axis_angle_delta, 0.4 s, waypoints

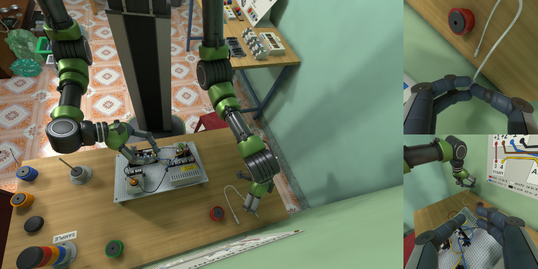R 481 62 247, 39 85 -34, 91 -42 0, 16, tips 0 -17 145, 12 16 146, -12 16 147. L 646 400 121, 53 -5 -85, -59 70 -41, 0, tips 0 8 130, 12 -8 132, -12 -4 130. Base. Camera 733 119 801, -49 16 -86, 9 99 13

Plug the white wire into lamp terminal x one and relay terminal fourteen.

right position: 0.0 0.0 0.0; gripper: 1.6; thumb: 0.0 -0.1 0.0; index: 0.0 0.0 0.0; middle: 0.0 0.0 0.0
left position: -0.3 -0.4 15.4; rotation: -0.86 -0.48 0.17 28.1; gripper: 0.0; thumb: 0.0 -0.4 -0.2; index: 0.0 0.6 -0.3; middle: 0.0 0.0 0.0
base: 0.0 0.0 0.0
